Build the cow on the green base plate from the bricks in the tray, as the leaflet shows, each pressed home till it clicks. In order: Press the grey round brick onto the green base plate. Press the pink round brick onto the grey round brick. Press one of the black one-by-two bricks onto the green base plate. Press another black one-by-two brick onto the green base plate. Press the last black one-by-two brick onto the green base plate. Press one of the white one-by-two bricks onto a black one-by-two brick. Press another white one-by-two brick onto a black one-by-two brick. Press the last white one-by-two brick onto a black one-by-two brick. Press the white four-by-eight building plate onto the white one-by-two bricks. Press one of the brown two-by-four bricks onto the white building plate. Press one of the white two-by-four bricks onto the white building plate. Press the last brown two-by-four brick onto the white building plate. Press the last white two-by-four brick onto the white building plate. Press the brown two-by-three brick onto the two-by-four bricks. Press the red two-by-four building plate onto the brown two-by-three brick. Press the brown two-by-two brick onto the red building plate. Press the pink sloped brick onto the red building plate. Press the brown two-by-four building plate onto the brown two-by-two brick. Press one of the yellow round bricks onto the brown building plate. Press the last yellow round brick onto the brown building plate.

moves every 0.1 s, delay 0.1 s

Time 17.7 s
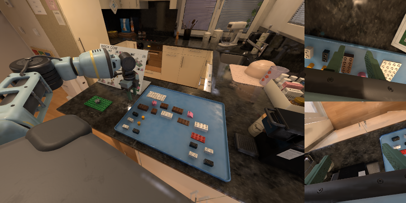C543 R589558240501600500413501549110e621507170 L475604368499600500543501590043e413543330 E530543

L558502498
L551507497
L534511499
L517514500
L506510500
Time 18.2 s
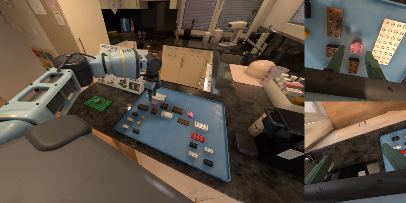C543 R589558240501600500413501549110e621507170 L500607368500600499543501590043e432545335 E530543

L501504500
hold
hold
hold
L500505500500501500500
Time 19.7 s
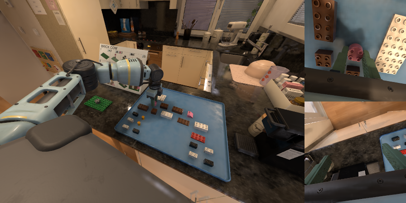C543 R589558240501600500413501549110e621507170 L501618367499600500544501590030e434549335 E530543

L500499500
L500491500
L498480500
L486471500
L472468501
L454477502500499500500
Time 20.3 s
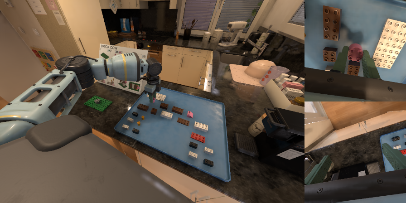C543 R589558240501600500413501549110e621507170 L495606368499600500544500590029e427544334 E530543

L442489503e451494488
L436497503e447497483
L436498503
L436499502499499500500
L436498503
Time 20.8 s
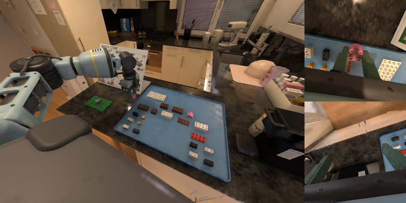C543 R589558240501600500413501549110e621507170 L462603368500600500543500590029e400544324 E530543

L436499503
L436499502500499501500
L437499502
L437500503
L439501503
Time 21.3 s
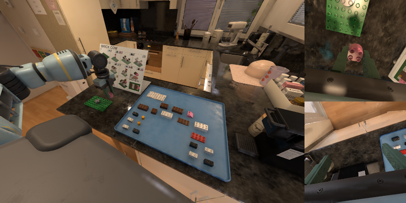C543 R589558240501600500413501549110e621507170 L427603369500600499542501591029e380547309 E530543

L444503502500499500500
L461511501
L478517501
L491514501500500501500
L498507500
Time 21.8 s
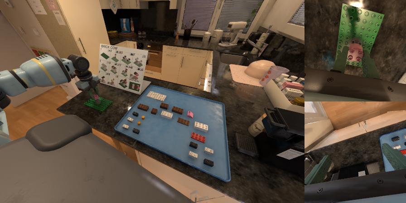C543 R589558240501600500413501549110e621507170 L408608370500600499541501591029e374548302 E530543

L501504500
hold
hold
hold
L501502501
L501504501
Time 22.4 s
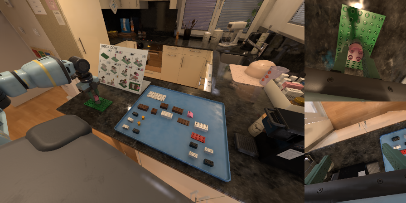C543 R589558240501600500413501549110e621507170 L408609370499600499541501591029e375548302 E530543

L500505500
L500505500
L500506500
L500507500
L500509500
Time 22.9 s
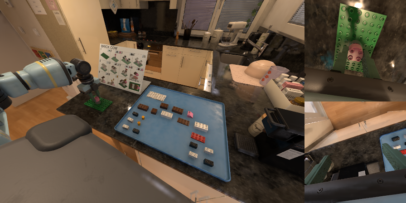C543 R589558240501600500413501549110e621507170 L409612370500600499541501591029e375549303 E530543

L500513500499500500500
L500511500
hold
hold
L500507500
L500503500
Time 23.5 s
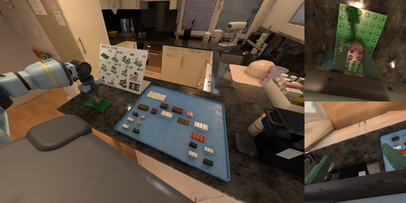C543 R589558240501600500413501549110e621507171 L408612370499600499541501591029e375549303 E530543

L500501500500500500500
L500500500500500500510
L500500500500500500509
hold
hold
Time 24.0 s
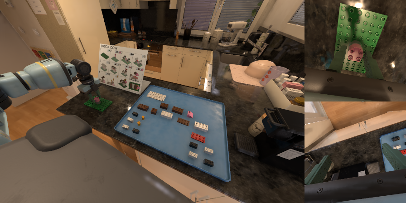C543 R589558240501600500413501549110e621507170 L408612370499600499541501591038e375549303 E530543

L500499500
L500492500
L503483499
L515478494
L528478489500501500489
L542485484
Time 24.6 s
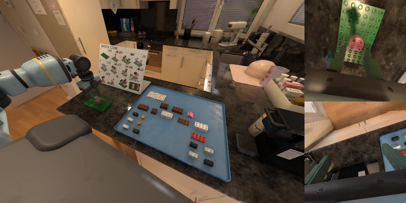C543 R589558240501600500413501549110e621507170 L415604367499600499542501591030e375548303 E530543

L551494480500501500500e508495512
L554500478e512494514
L554501479500501499500
L554502478499502499500
L554501478
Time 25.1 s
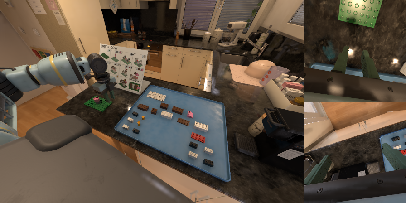C543 R589558240501600500413501549110e621507170 L444603356500600500544500590027e382546311 E530543

L554502478500501500500
L553503479500501500500e529495523
L549506481500501499500e529495521
L540510484500501499500
L526514489
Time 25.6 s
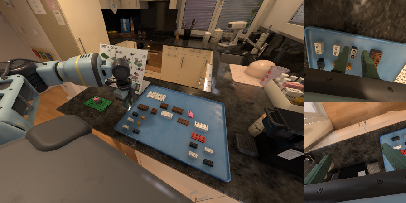C543 R589558240501600500413501549110e621507170 L470605346500600500545500589027e398544323 E530543

L513513495500501500500
L504509498
L500504500
L500501500
hold
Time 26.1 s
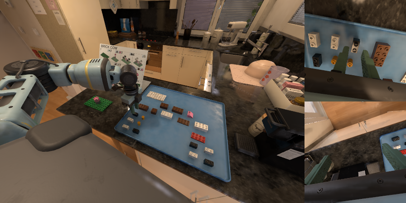C543 R589558240501600500413501549110e621507170 L474609344500600500546500589027e401545325 E530543

L500500500
hold
L500501500
L499505500500498500500
L499509500500497501500
L499514500
L500516500
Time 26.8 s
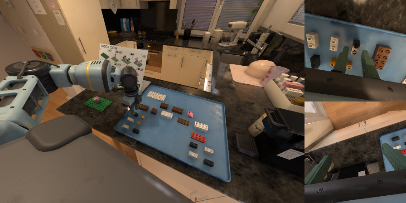C543 R589558240501600500413501549110e621507170 L473613344499600500544500590027e401547325 E530543

L500513500
L500509500
L500506500
L500503500500500500480
hold
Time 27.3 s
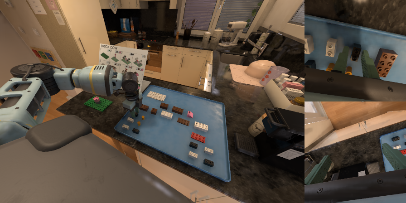C543 R589558240501600500413501549110e621507170 L473618344499600500544501590027e401548325 E530543

hold
hold
L500499500
L500491500
L498481501
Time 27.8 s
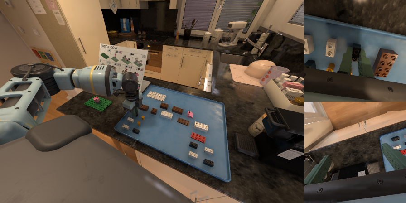C543 R589558240501600500413501549110e621507170 L473616344499600500544501590014e401548325 E530543

L490471505
L479467510e484487490
L464475518500499500500
L452487524
L445495527
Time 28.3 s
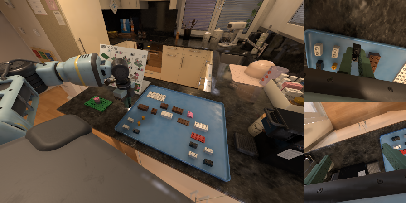C543 R589559240501600500413501549110e621507170 L459604352499600500543500590014e391545319 E530543

L445497528500499500500
L446498527
L446499527
L445500527
L445500527
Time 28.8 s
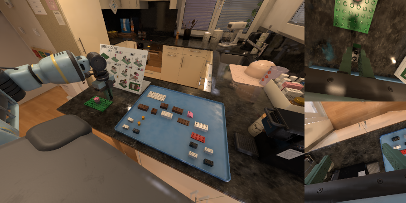C543 R589558240501600500413501549110e621507170 L429602366500600499542501591014e380547309 E530543

L445500527501499500500
L447501527
L453509524500499501500
L461518520
L478524512
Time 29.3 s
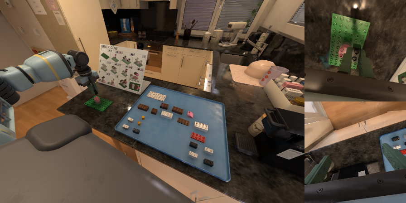C543 R589558240501600500413501549110e621507170 L402606379500600499541501591014e379548307 E530543

L494524504e501500501
L501517501
L501507500
L500504500
L500502500
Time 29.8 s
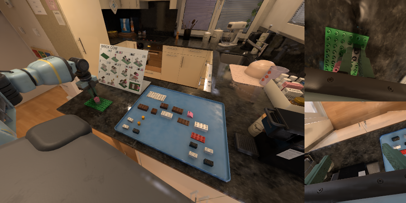C543 R589558240501600500413501549110e621507170 L400614380499600499541501591014e379548308 E530543

L501501500
hold
hold
hold
L500502500
L500504500
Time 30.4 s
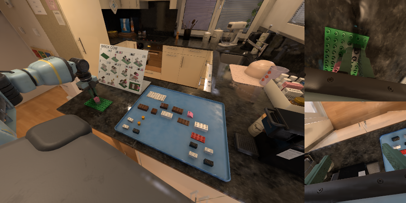C543 R589558240501600500413501549110e621507170 L400614380499600499541501591014e379548308 E530543

L500505500
L500505501
L500506501
L500507500
L500507499
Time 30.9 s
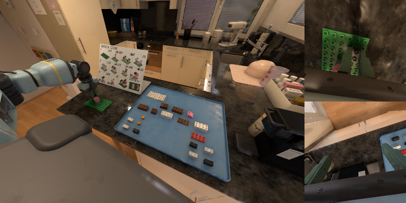C543 R589558240501600500413501549110e621507170 L400617381499600499541501591014e380549309 E530543

L500508500
L500506500
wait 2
L500504500
L500502500
L500501500
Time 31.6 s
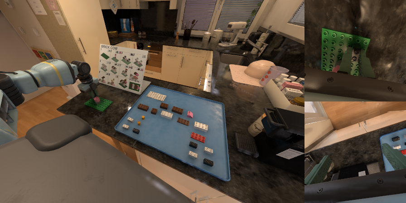C543 R589559240501600500413501549110e621507171 L400618381499600499541501591014e380549309 E530543

L500501500500500499510
L500501500500500499508
L500500500500500500500
hold
L501498500
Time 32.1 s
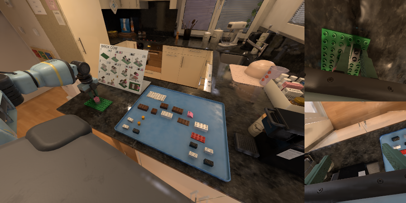C543 R589558240501600500413501549110e621507170 L400618380500600499541501591022e380549308 E530543

L500490500
L501480499
L507469494
L516464486500500500505
L530474475
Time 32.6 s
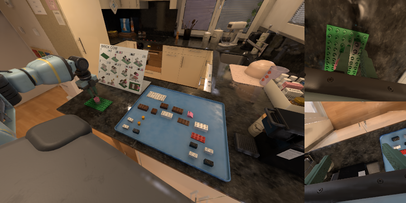C543 R589558240501600500413501549110e621507170 L402607379500600500541500591022e377547306 E530543

L542488465
L547497460499499500500
L548500459
L549501459499499499500
L550502459
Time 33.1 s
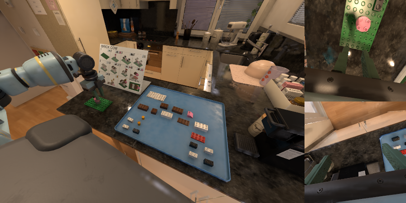C543 R589558240501600500413501549110e621507170 L425602359499600500540500592027e375547303 E530543

L550502459
L550501459e512496515
L550501459499499499500e517492519
L550501459e521493522
L549502459
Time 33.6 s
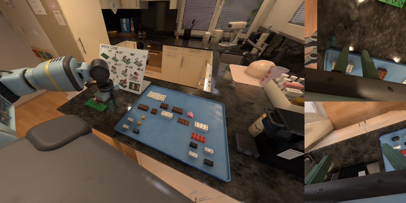C543 R589558240501600500413501549110e621507170 L452602337500600500539500592027e382545311 E530543

L549502460
L545505462500499500500
L539509467
L526513478
L513515489
